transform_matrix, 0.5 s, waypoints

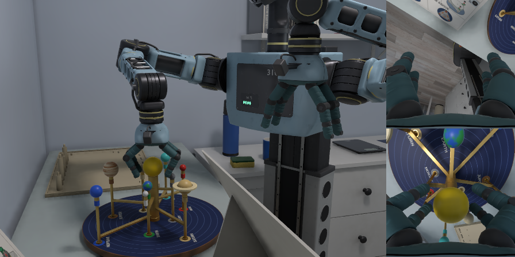R 453 -90 142, 0 1 -100, 70 -71 -1, 61, tips 19 -38 120, 19 39 121, -19 39 120, -19 -39 121. L 371 263 307, 0 0 -100, 0 -100 0, 112, tips 19 66 131, 19 -66 131, -19 -66 131, -19 66 131. Base. Camera 1007 615 448, -69 -70 -21, -71 70 0
right matrix: 0.710 0.704 -0.002 0.453 0.704 -0.710 0.006 -0.090 0.002 -0.006 -1.000 0.142; gripper: 0.061; thumb: 0.019 -0.038 0.120; index: 0.019 0.039 0.121; middle: -0.019 0.039 0.120; ring: -0.019 -0.039 0.121
left matrix: 1.000 0.000 -0.002 0.371 0.000 -1.000 0.000 0.263 -0.002 0.000 -1.000 0.307; gripper: 0.112; thumb: 0.019 0.066 0.131; index: 0.019 -0.066 0.131; middle: -0.019 -0.066 0.131; ring: -0.019 0.066 0.131
base: 0.000 0.000 0.000

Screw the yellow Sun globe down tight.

right matrix: 0.706 0.709 -0.003 0.456 0.709 -0.706 0.005 -0.088 0.002 -0.006 -1.000 0.203; gripper: 0.060; index: 0.019 0.038 0.120; middle: -0.019 0.038 0.120; ring: -0.019 -0.038 0.120
left matrix: 1.000 0.000 0.000 0.372 0.000 -1.000 0.001 0.263 0.000 -0.001 -1.000 0.307
base: 0.000 0.001 0.001
